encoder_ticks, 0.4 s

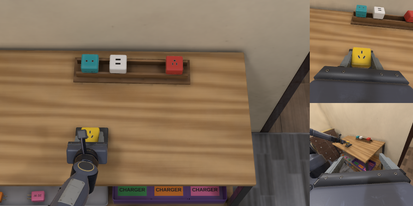R joints 46 -7 -1 136 58 79 46, 306 -199 1061, 48 84 -25, 84 -52 -12, 110. L joints 94 48 53 108 10 -11 103, 441 546 817, 75 17 -64, 22 -98 -1, 53. Torso joints 488. Base. Camera -64 293 2265, 41 6 -91, 22 -98 4
2571,1972,2040,3596,2706,2944,2573,110,3123,2589,2656,3281,2167,1921,3216,53,488,0,0,2048

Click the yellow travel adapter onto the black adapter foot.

2571,1973,2040,3596,2706,2943,2572,110,3117,2581,2649,3280,2174,1927,3218,72,488,0,0,2048
